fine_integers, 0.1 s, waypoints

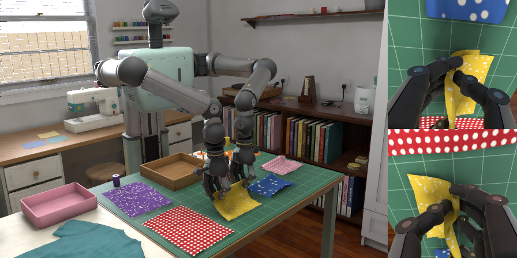R 572 -74 63, 1 4 -100, -99 -12 -2, 0, tips 0 -9 143, 23 6 145, 0 9 146, -23 -4 145. L 557 58 63, 3 -6 -100, 99 14 2, 0, tips 0 8 142, 23 5 144, 0 -9 146, -23 -13 145. Base. Camera 1460 -779 624, -79 55 -27, 57 82 -4
57213,-7435,6276,-23193,20544,298,0,0,-895,14271,2303,646,14465,0,857,14612,-2303,-436,14468,55662,5795,6314,20232,23219,-360,0,0,815,14197,2303,472,14372,0,-917,14567,-2303,-1258,14467,0,0,0

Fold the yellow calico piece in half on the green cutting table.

56507,-7520,5689,-23257,20605,462,0,0,-340,14022,2303,632,14467,0,342,14433,-2303,-597,14415,54890,5684,5614,20105,23059,81,65,0,517,14043,2303,547,14376,0,-612,14463,-2303,-1225,14454,-15,9,2
